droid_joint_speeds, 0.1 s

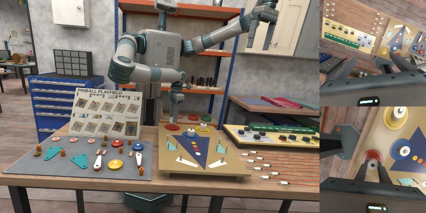R joints 71 26 -99 128 -115 87 24, 400 -68 96, 0 0 -100, 98 -18 0, 36. L joints 120 35 -98 83 -66 103 -131, 632 231 533, 0 0 -100, 0 -100 0, 128. Torso joints 833. Base. Camera 1130 -598 452, -82 48 -30, 48 87 7

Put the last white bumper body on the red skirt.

[-0.11, 0.00, -0.07, -0.11, -0.14, -0.07, -0.06, 1.00, 0.00, 0.00, 0.00, 0.00, 0.00, 0.00, 0.00, 0.00, 0.000, 0.000, 0.000, 0.00]
